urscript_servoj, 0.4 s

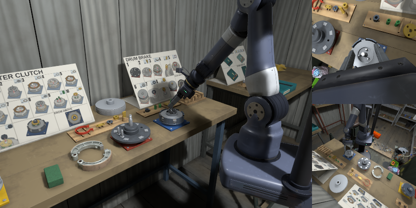R joints 32 22 118 70 27 77, 452 -130 102, 61 12 -78, 18 -98 -2, 57. Torso joints 499. Base. Camera 118 814 517, 37 -84 -39, -91 -41 1
servoj([0.5554, 0.3807, 2.0631, 1.2298, 0.4735, 1.3467])
rq_move(123)
set_torso([0.499])
set_base([0.000, 0.000, 0.0000])

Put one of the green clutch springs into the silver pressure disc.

servoj([0.6003, 0.5646, 1.7831, 1.0431, 0.5436, 1.5006])
rq_move(202)
